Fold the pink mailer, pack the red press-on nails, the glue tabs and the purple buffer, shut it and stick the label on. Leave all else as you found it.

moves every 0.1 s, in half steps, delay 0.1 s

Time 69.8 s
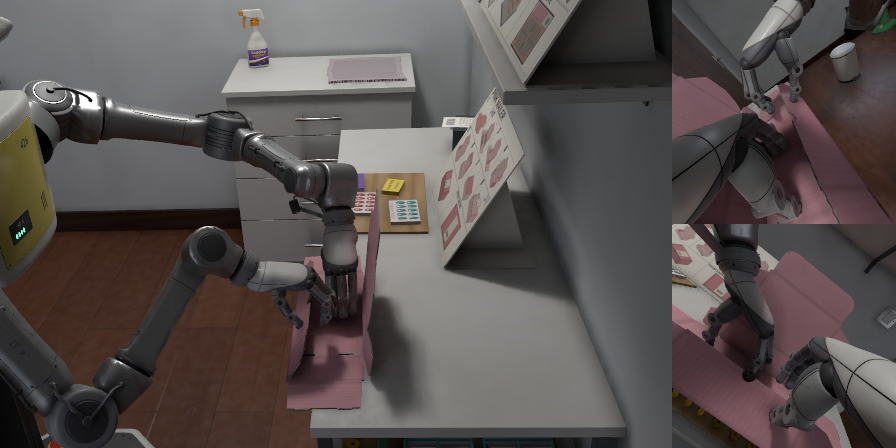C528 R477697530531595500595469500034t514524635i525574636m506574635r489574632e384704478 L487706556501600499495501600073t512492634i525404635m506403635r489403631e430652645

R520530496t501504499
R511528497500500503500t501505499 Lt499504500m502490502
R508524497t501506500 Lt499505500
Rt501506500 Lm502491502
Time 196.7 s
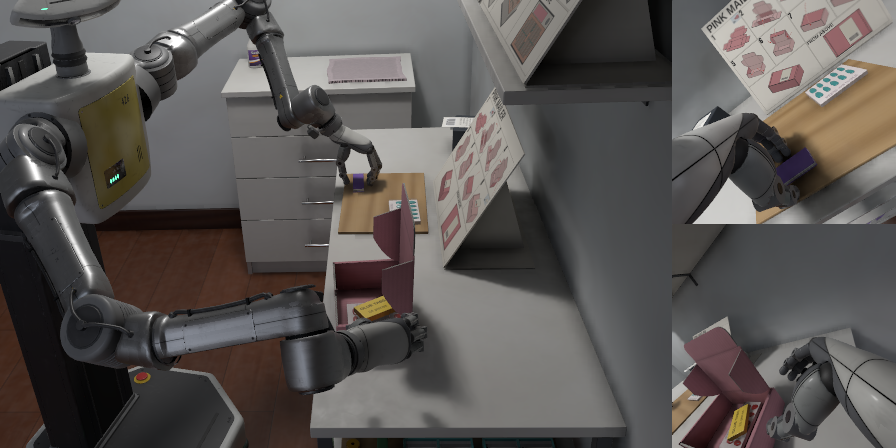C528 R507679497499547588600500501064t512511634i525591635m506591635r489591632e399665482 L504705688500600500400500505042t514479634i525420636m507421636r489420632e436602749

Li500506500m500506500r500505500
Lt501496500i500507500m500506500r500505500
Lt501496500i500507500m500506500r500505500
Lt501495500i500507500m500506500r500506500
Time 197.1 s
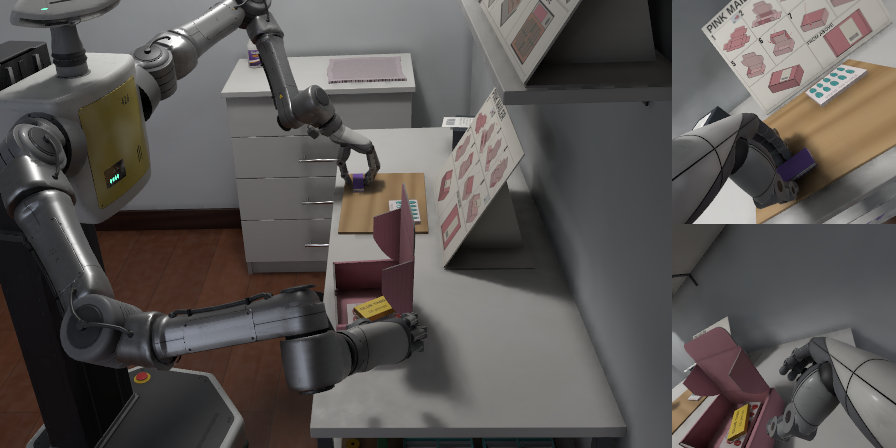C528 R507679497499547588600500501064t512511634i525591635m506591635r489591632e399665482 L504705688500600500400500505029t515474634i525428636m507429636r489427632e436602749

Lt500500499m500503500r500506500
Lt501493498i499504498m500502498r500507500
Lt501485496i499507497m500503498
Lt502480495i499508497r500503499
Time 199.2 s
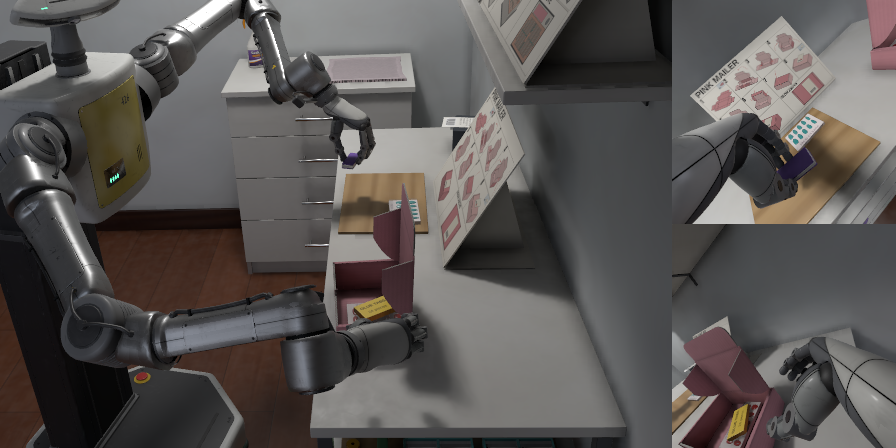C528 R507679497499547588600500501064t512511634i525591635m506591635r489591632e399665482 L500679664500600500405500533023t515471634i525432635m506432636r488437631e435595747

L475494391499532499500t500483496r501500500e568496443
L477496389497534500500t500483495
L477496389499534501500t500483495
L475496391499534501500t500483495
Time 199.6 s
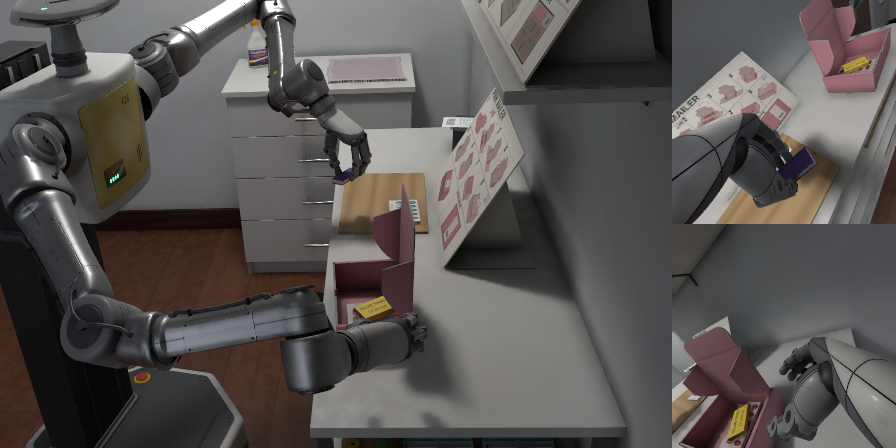C528 R506679497499547588600500501064t512511634i525591635m506591635r489591632e399665482 L495679638500600501418500557023t515471634i524432635m506432636r489437631e452593733

L475496391499534499500t500483496e562494421
L477496392499534499500t500484496
L477494392499534499500t500484495
L477494392499532501500t500483495
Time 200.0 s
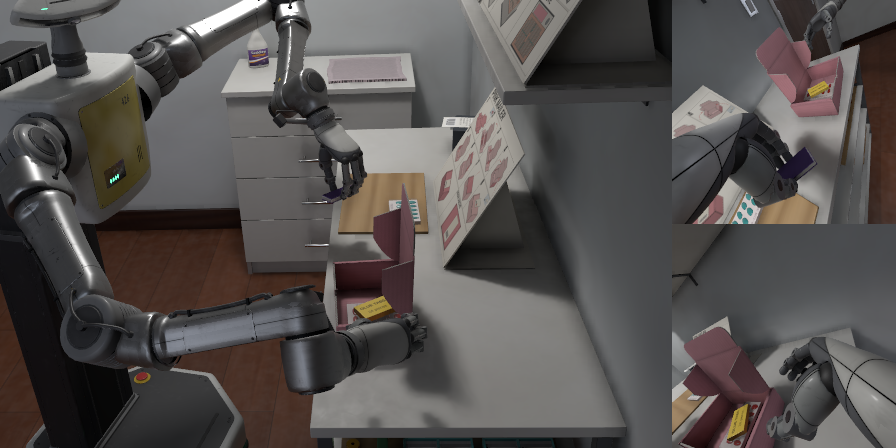C528 R506679497499547588600500501064t512511634i525591635m506591635r489591632e399665482 L491678615500600501434500575023t515471634i524432635m506432636r489437631e464592716

L477494392499532501500t500483495i499510497e544490402
L480496392499528499500t500484496m500506497e539492398
L485498392499520499500t499484496e535498397
L489500390499512499500t499484496e531506392
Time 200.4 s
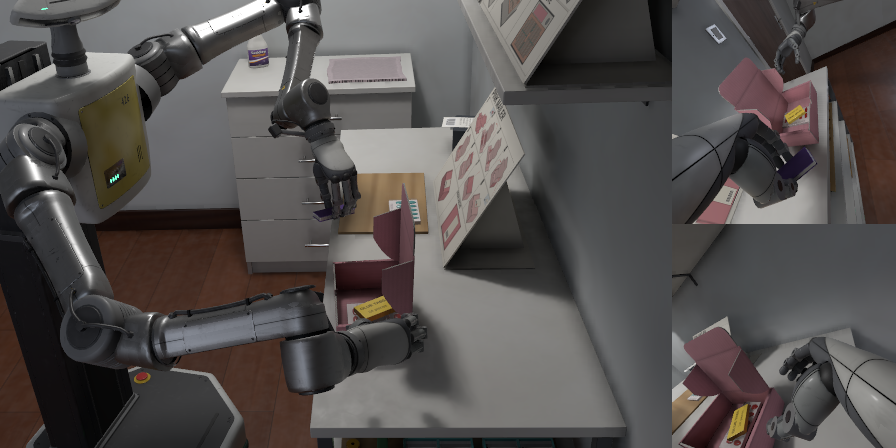C528 R506679497499547588600500501064t512511634i525591635m506591635r489591632e399665482 L487678592500600501450499587023t515471634i525432635m506432636r489437631e473590695

L495500390t499483496e525508393
L498500390t499483496e519510393
L499500391t499483496e512512392
L499500391t499483495e505512391
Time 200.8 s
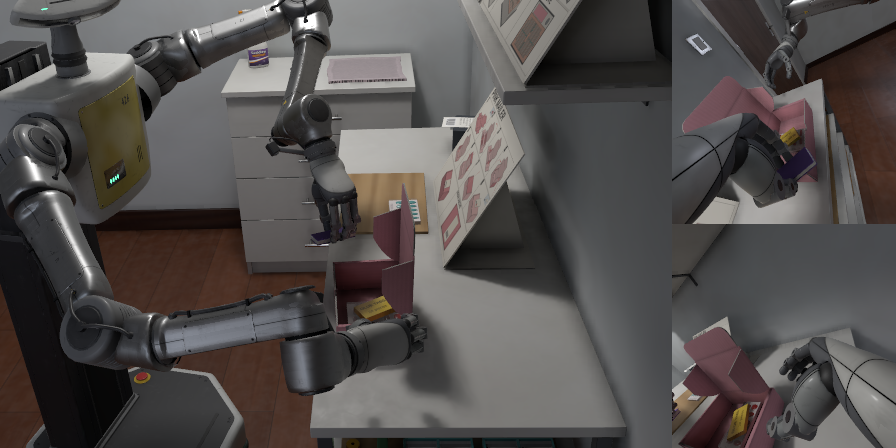C528 R506679497499547588600500501064t512511634i525591635m506591635r489591632e399665482 L487678569500600501452499588023t515471634i525432635m506432635r489437631e477591672

L504500392t499483495e498512392
L524498403t499483495
L555500420t499483495
L574514443t499483495
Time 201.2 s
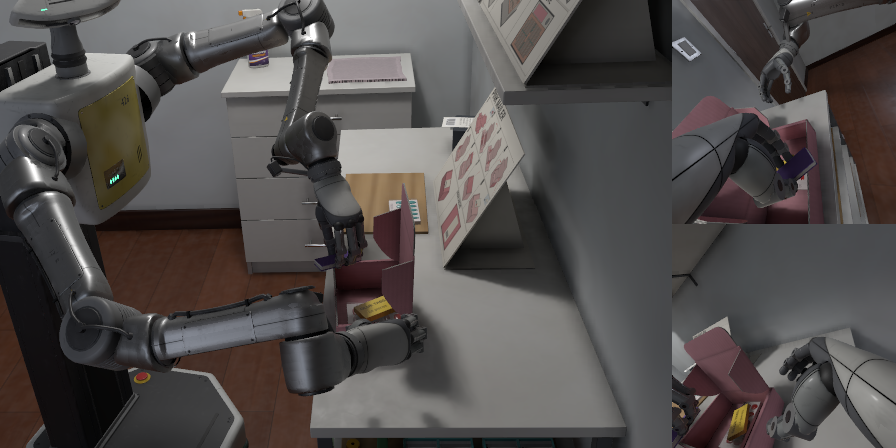C528 R506679497499547588600500501064t512511634i525591635m506591635r489591632e399665482 L491679550500600501452499588023t515471634i525432635m506432635r489436631e477591656

L575542466t499483495e501544449
L557566485t499483495e507562466
L531576499t499483495e511570483
L512570505t499484495r500499500
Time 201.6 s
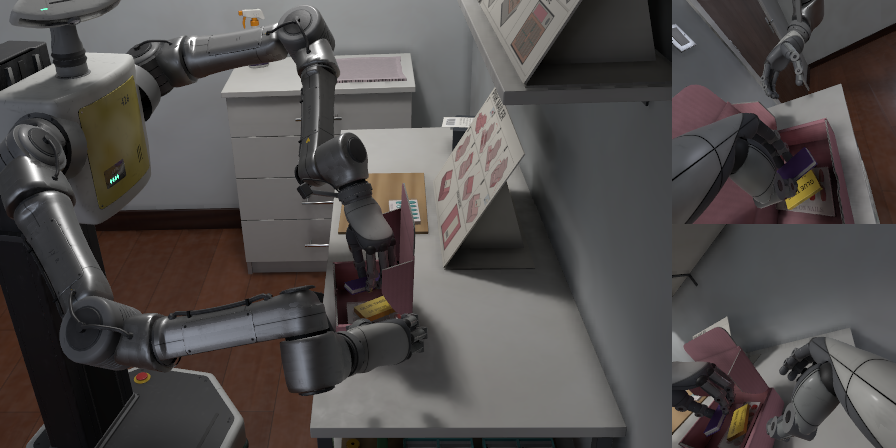C528 R507679497499547588600500501064t512511634i525591635m506591635r489591632e399665482 L504689542500600501452499588023t515471634i525432635m506432635r489436631e477598645

L502554507t499484495
L499532504t499484495
L499514504t498484496
Lt498483496r500498501
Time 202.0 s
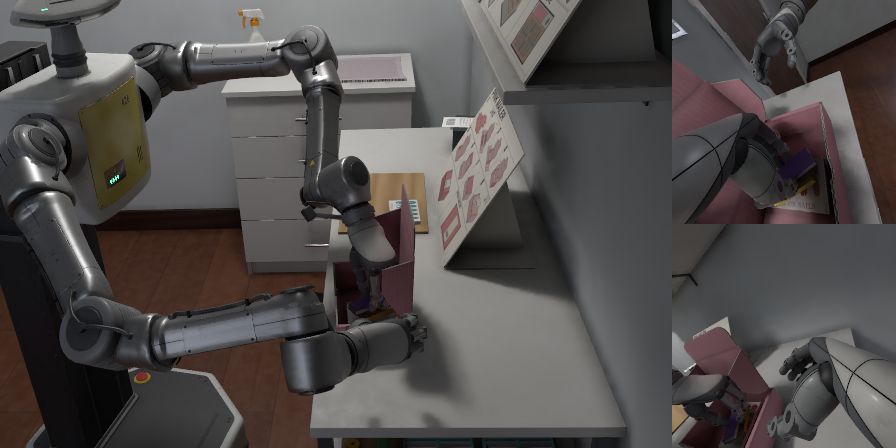C528 R506679497499547588600500501064t512511634i525591635m506591635r489591632e399665482 L504698543500600500452500588023t515471634i525432635m506432635r489436630e478608644

Lt498483496
L502502504499500501500t498483496
Lt498483495
Lt498483495r500497502
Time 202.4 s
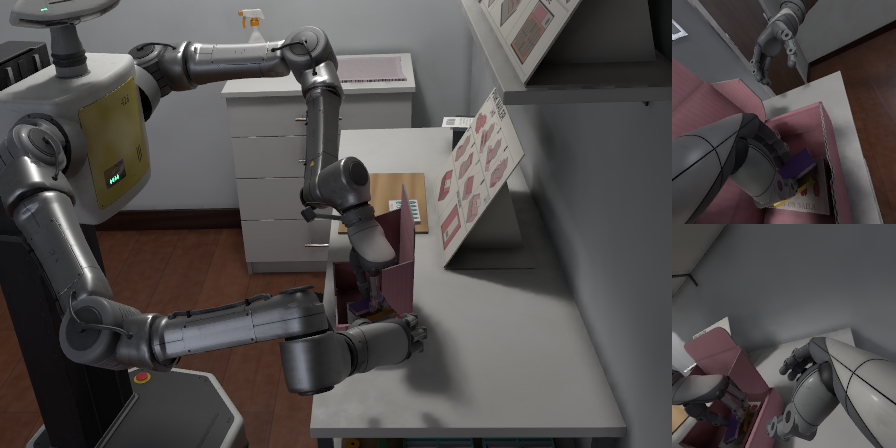C528 R506679497499547588600500501064t512511634i525591635m506591635r489591632e399665482 L504699543501600500452500588023t515471634i525432636m506432635r489437630e478609645

Lt498483495
L499500504t499492498i500505499m500503499r500499501
Lt500501500i500501500m500501500r500500499
Li500499500m500499500r500499500
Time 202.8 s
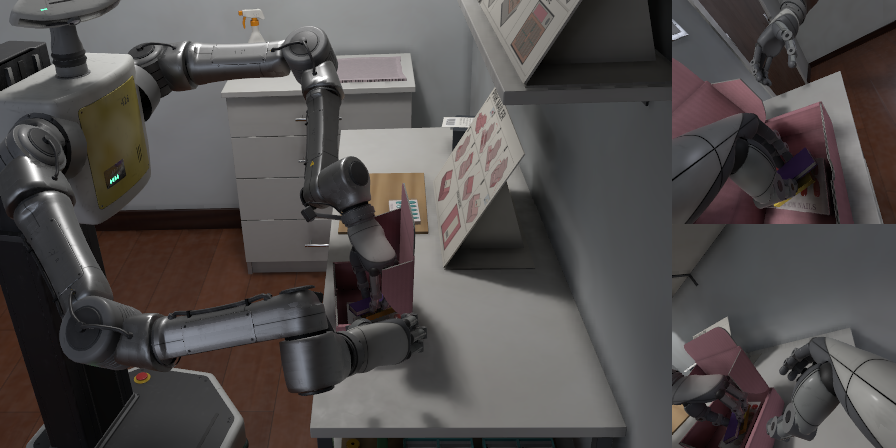C528 R506679497499547588600500501064t512511634i525591635m506591635r489591632e399665482 L504698543501600500452500588024t515472634i525431636m506432635r489437630e478609645

hold
Lt500500499i500499500m500498500r500498501
Lt500501500i500499500r500498500
Lt499505500i500495500m500495500r500494500
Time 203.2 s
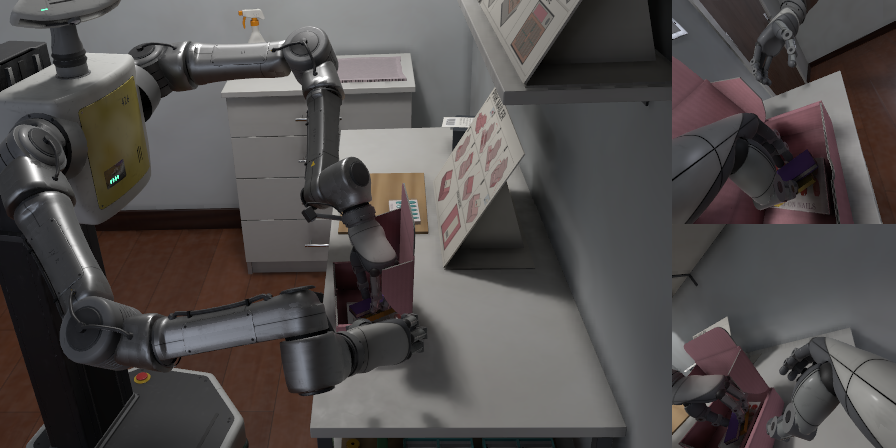C528 R506679497499547588600500501064t512511634i525591635m506591635r489591632e399665482 L504699543500600500452500588028t515474634i525430636m507430636r489435630e478609645

Lt499507501i500490500m500491500r500488501
Lm500491500r500487501
Lt500502500r500490501
Lt500499500
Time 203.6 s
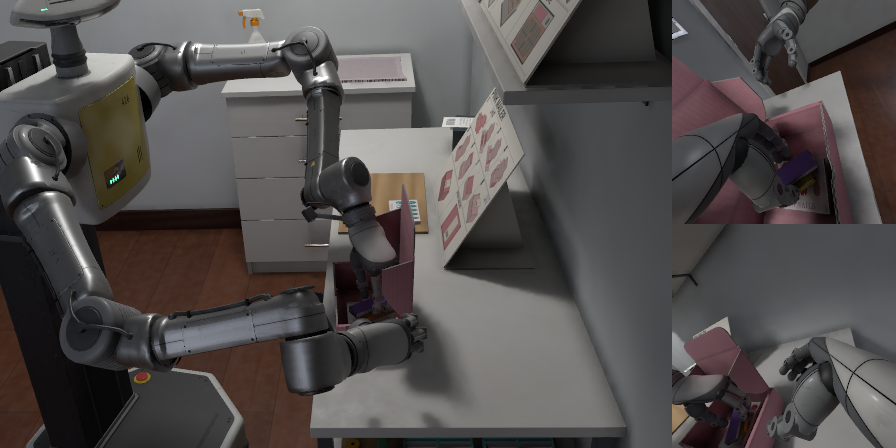C528 R506679497499547588600500501064t512511634i525591635m506591635r489591632e399665482 L504699543500600500452500588043t514480634i525421636m507421636r489423631e478609645

hold
hold
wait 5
L497480503
L496450504
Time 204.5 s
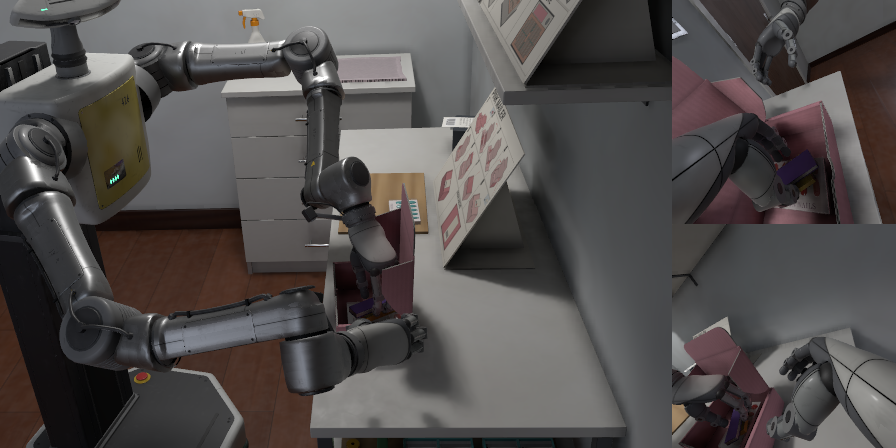C528 R506679497499547588600500501064t512511634i525591635m506591635r489591632e399665482 L504699543500600500452500588043t514479634i525420636m507420636r489420631e478609645

L488430510499494499500e493444507
L472426518498482496500e497452521
L457436526497470494500e501472528
L446450532495464493500e501482525
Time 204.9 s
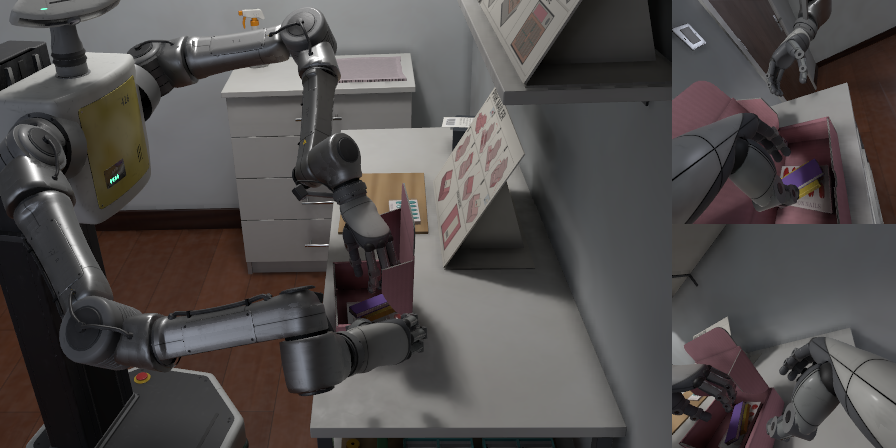C528 R506679497499547588600500501064t512511634i525591635m506591635r489591632e399665482 L501685545502600499445502583043t514479634i525420636m507420636r489420631e478600648

L449450526495462493500
L461440513495462493500
L474432498497462492500t500501500i500499500m500499500r500499500
L487428488497462492500
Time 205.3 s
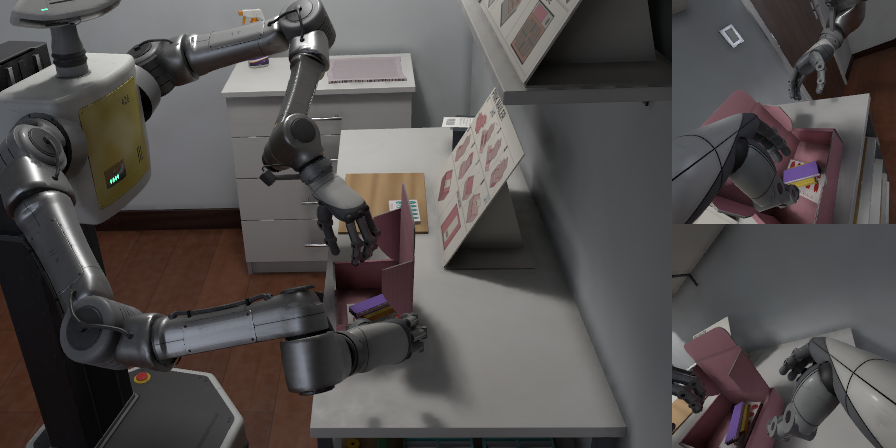C528 R506679497499547588600500501064t512511634i525591635m506591635r489591632e399665482 L492672548509599496423510562043t514479634i525420636m507420636r489419631e476593651

L495426482497460492500e474454452
L499426480497460492500e469454448
R495506514 L503426481497460492500e468458449
R489522530 L511428483497462492500e468466449
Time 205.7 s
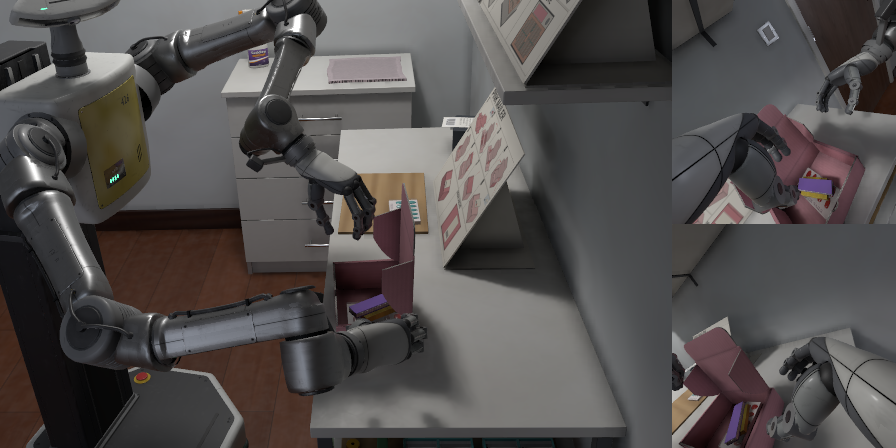C528 R506679497499547588600500501064t512511634i525591635m506591635r489591632e399665482 L492659545515599497410515541044t514479634i525419636m507419636r489419631e472585644

R482534543 L523430481495462490500e468472449
R480540549 L536438481495460490500e469482448
R480540552 L549448485495460490500e474494449
R482540552 L557456488494462492500e478504447
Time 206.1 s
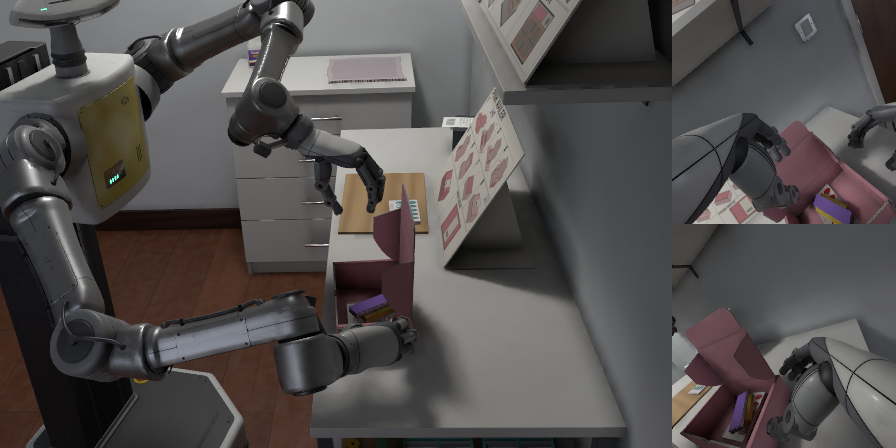C528 R503687505499547588600500501064t512511634i525591635m506591635r489591632e394671482 L499646541522598498403522515044t514479634i525419636m507419636r489419631e466579634

R487530550500498500500 L570464488495472493500e485514457
R492516544 L586476492498486496500e496524472
R497508533 L588488499e505530483
R499512518 L575500501e507532487
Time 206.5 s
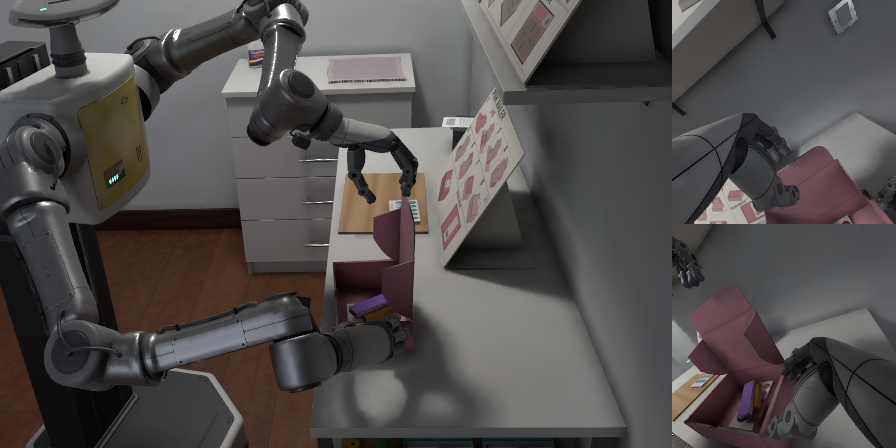C528 R501693515498547588600500502064t512511634i525591635m506591635r489591632e389678485 L517639539524597501403524498044t514479634i525419636m507419636r489419631e464581626

R499516507 L550504502t500499500i500501500m500501500r500501500
R496520502 L521502503
R496522502
hold
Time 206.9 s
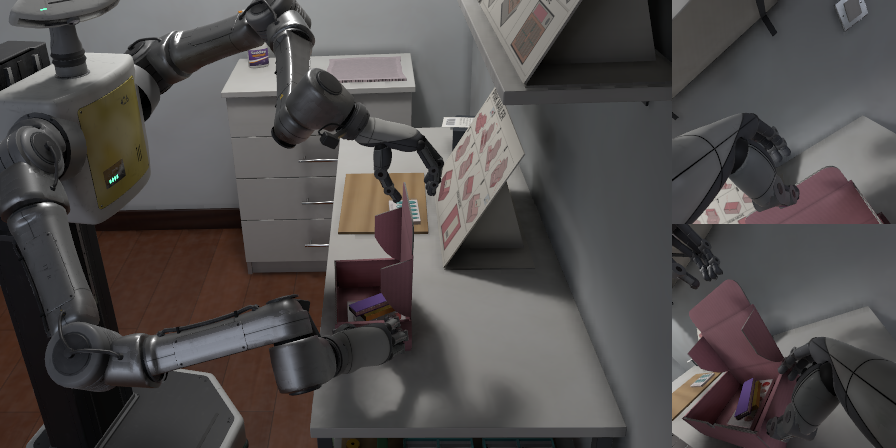C528 R501695515500547588600498501065t512511634i529592635m506591635r489591632e389679485 L523640539525597501403525498043t514479634i525420636m507420636r489419631e465584626

Ri494499500
Ri493499500
Ri492499500 L501500501
hold
Ri491499500
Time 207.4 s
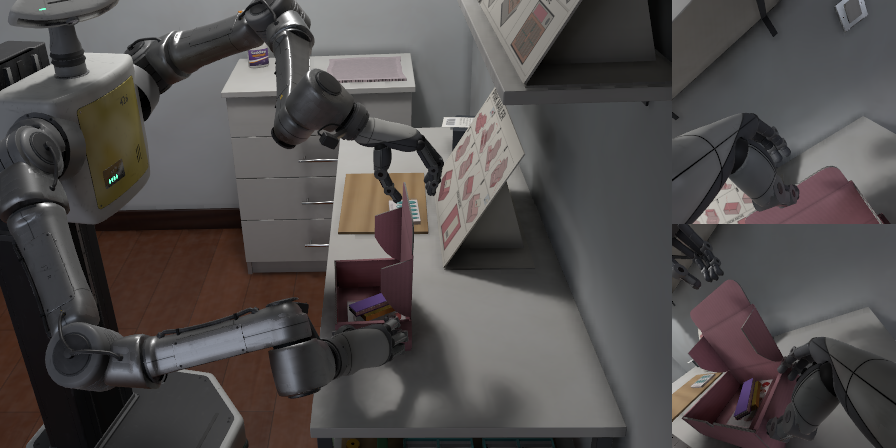C528 R501695515500546589600497502065t512511634i528592635m506591635r489591632e389680486 L523640539525597500403525498042t514479634i525420636m507420636r489420631e465584626

Ri492499501
hold
Ri491498500 L503502503
hold
Ri490498500
Ri490498500
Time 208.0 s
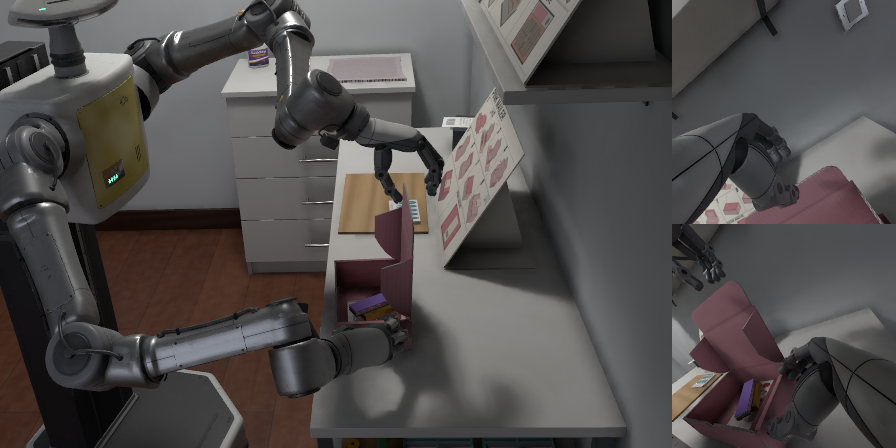C528 R501695515500546589600496502064t512511634i527591636m506591635r489591632e389680486 L524640539525597500403525498042t514479634i525420636m507420636r489420631e465584626

Ri490498500
Ri490498499 Lt500498500i500504500m500502500r500502500
L500512503t501494500i500507500m500506500r500505500
Ri490498499 L499522501t501491500m500509500r500508500
L499530501t501495500i500507500m500506500r500505500
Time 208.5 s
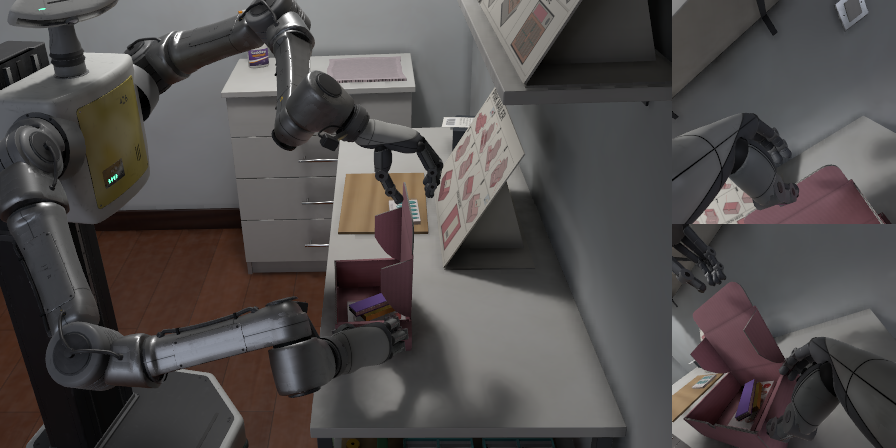C528 R501694515500546589600496502065t512511634i526591635m506591635r489591632e389680486 L523642539525597500403525498035t514475634i525425636m507424636r489423631e465585626

L497530503500502500500t501496500i500505500m500506500r500505500
Ri490498500 L496530502t500499499i500502499m500501499r500504500
Rm501500500 L496528502t501493499i499504499m500503499
L497528500t500499500i500501500m500501500r500501500
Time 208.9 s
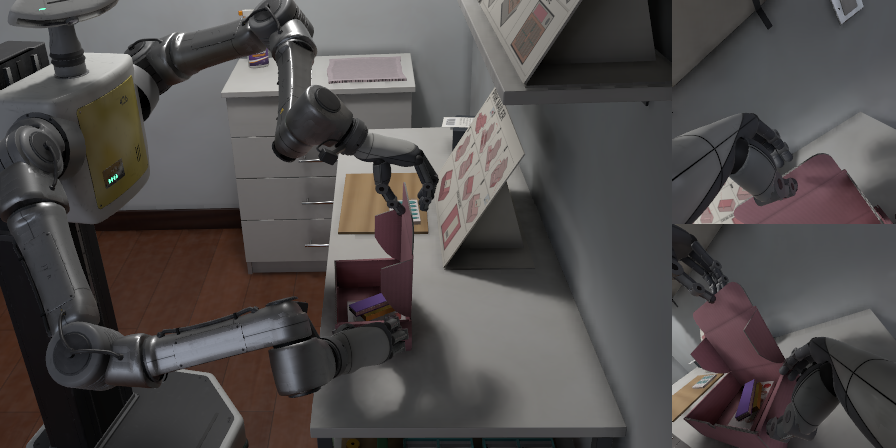C528 R501694515500546589600496502065t512510634i525591636m506591635r489591632e389680486 L523648539526597500403526499022t515469634i525431635m506430635r489430631e467588626

L499526501t500501500i500499500m500499500r500501500
L499516501t500494499i500504499m500502500
L500506503t500500501i501500500m500501500
Ri490498499 Lt500497500i500502500m500501500
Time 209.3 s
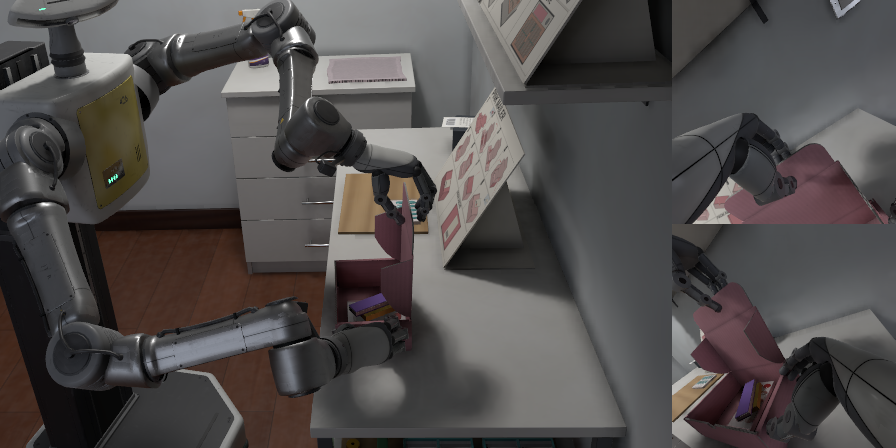C528 R501694515500546589600495502064t512510634i525591636m507591635r489591632e389680486 L522652539526597500403526499016t516465634i525434635m506432635r489431631e467590626

L501500501t500493498i499505499m500503499r500506500
Lt500498500i500502500m500503500r500503500
Rm500500501 Lt500498501i500503501m500504501r500505500
Li500502501m500504501r500505500
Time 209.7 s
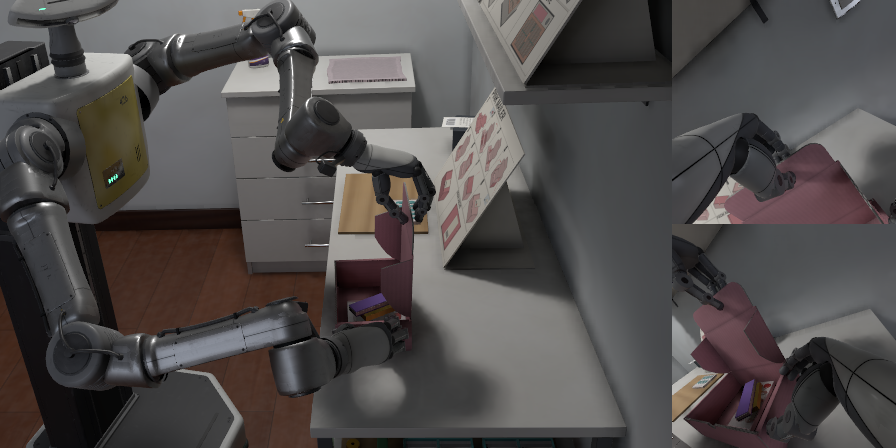C528 R501694515500546589600496502064t512510634i525591635m507591635r489591632e390680486 L522652539526597500403526499011t516462633i525436635m506434635r489435631e467590626

Lt500497500i500504500m500505500
Lt501495500i500506500m500506500r500505500
Lt501495500i500505500m500506500r500505500
Lt501495500i500506500m500505500r500505500
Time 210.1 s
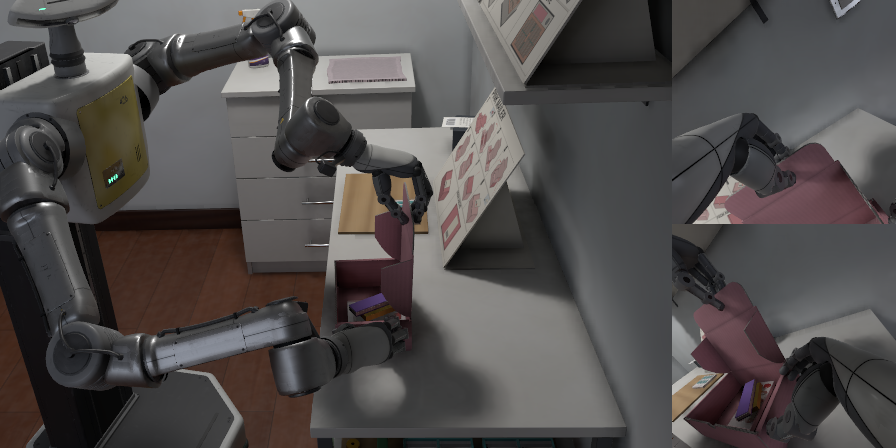C528 R501694515500546589600495502064t512510634i525591635m506591635r489591632e390680486 L522652539526597500403526499004t517460635i525441636m506440636r489441632e467590626

Lt500495498i499503499m500501499r500502499
Lt501487495i499505497m500502498r500503499
Lt502480492i498508495m500504497r500504498
Lt502481492
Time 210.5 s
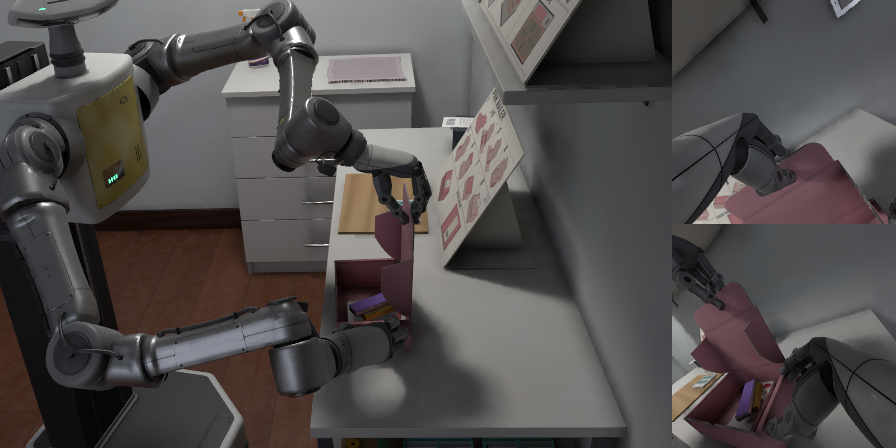C528 R501694515500546589600495502064t512510634i525591635m506591635r489591632e390680486 L522652539525597500403525499000t517459634i525443635m507442635r489442632e467590626

Lt502481493i498510497m499505498
Lt502481493i498510497
Rt500501499 Lt501482493
Lt501481493
